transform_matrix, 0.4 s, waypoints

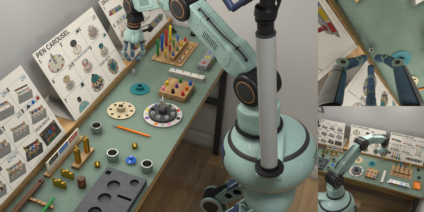R 520 -376 88, 6 2 -100, -39 92 -1, 21, tips 0 -19 146, 16 9 146, -16 9 146. Base. Camera -34 1311 1187, 20 -77 -61, -97 -25 0
matrix: -0.921 -0.385 0.061 0.520 -0.385 0.923 0.017 -0.376 -0.063 -0.008 -0.998 0.088; gripper: 0.021; thumb: 0.000 -0.019 0.146; index: 0.016 0.009 0.146; middle: -0.016 0.009 0.146
base: 0.000 0.000 0.000

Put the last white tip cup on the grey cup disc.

matrix: -0.921 -0.385 0.069 0.520 -0.385 0.923 0.011 -0.377 -0.068 -0.017 -0.998 0.022; index: 0.016 0.008 0.146
